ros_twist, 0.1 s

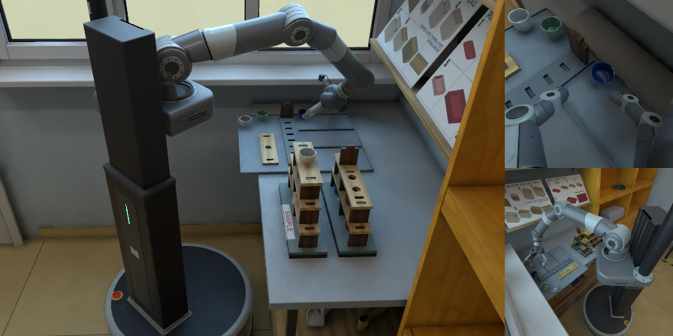R 671 -89 73, -5 68 -74, 100 7 -1, 63, tips 0 -44 176, 30 124 157, 0 42 178, -30 124 157. Base. Camera -738 -1117 1015, 59 57 -58, 70 -71 1

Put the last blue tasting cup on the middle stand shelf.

twist: {linear: {x: 0.071, y: 0.087, z: -0.017}, angular: {x: 0.07, y: 0.02, z: 0.16}}
gripper: {position: 0.063}
thumb: {thumb_x: 0.000, thumb_y: 0.000, thumb_z: 0.000}
index: {index_x: 0.000, index_y: 0.000, index_z: 0.000}
middle: {middle_x: 0.000, middle_y: 0.000, middle_z: 0.000}
ring: {ring_x: 0.000, ring_y: 0.000, ring_z: 0.000}
cmd_vel: {linear: {x: 0.000, y: 0.000}, angular: {z: 0.00}}
